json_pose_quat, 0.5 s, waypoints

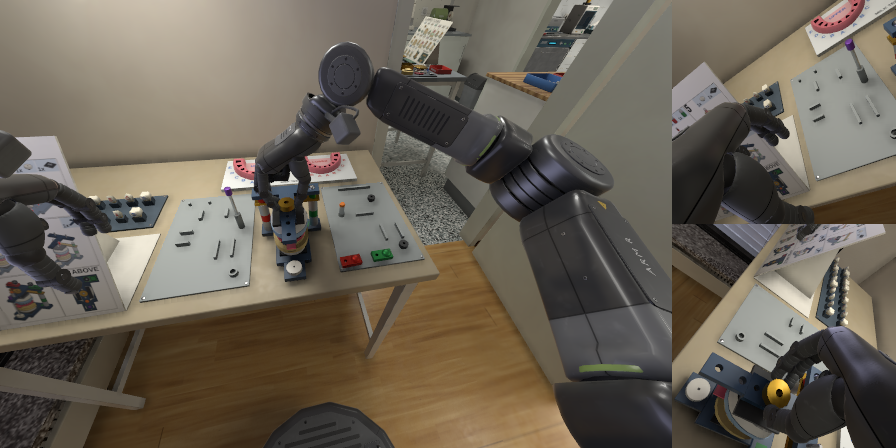R 502 0 971, 0 0 -100, 6 100 0, 24, tips 16 26 125, 24 66 126, 7 66 126, -9 40 66, -21 39 60. L 394 248 1013, 1 0 -100, -99 -17 -1, 74, tips 15 -2 124, 24 -91 126, 7 -92 125, -10 -40 66, -21 -39 59. Base. Camera 172 -17 1247, 67 -16 -72, -20 -98 4
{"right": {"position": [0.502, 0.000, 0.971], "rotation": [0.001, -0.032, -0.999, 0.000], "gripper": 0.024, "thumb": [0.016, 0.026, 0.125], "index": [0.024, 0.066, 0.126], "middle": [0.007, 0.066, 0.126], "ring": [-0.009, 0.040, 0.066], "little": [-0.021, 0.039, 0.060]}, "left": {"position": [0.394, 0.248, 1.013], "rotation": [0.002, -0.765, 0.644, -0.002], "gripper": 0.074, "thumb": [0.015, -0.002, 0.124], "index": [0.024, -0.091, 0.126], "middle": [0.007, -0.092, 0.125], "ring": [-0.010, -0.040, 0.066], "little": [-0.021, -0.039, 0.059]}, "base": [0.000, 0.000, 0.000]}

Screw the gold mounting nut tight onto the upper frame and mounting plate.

{"right": {"position": [0.500, 0.000, 0.971], "rotation": [0.001, -0.258, -0.966, 0.004], "gripper": 0.007, "thumb": [0.017, 0.042, 0.120], "index": [0.022, 0.058, 0.124], "middle": [0.006, 0.059, 0.124], "ring": [-0.010, 0.040, 0.063], "little": [-0.020, 0.039, 0.057]}, "left": {"position": [0.393, 0.249, 1.013], "gripper": 0.075, "ring": [-0.010, -0.040, 0.065]}}
